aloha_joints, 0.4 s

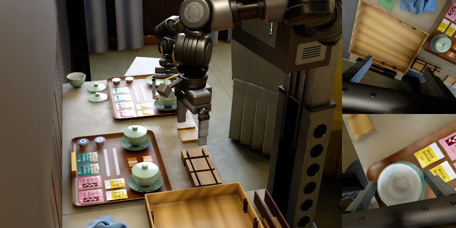R joints -9 61 -15 123 -58 -18 47, 333 -320 56, 24 47 -85, 89 -46 0, 102. L joints 124 38 -131 88 -73 27 134, 564 386 345, 0 0 -100, 0 -100 0, 110. Torso joints 806. Base. Camera 1005 1289 949, -34 -80 -49, -92 39 0
[2.167, 0.666, -2.280, 1.537, -1.274, 0.467, 2.346, 1.00, -0.150, 1.061, -0.262, 2.144, -1.005, -0.313, 0.816, 0.93, 0.806, 0.000, 0.000, 0.000]

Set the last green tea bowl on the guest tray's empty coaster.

[2.167, 0.667, -2.280, 1.539, -1.274, 0.466, 2.347, 1.00, -0.180, 1.116, -0.225, 2.180, -0.996, -0.276, 0.851, 0.93, 0.806, 0.000, 0.000, 0.000]
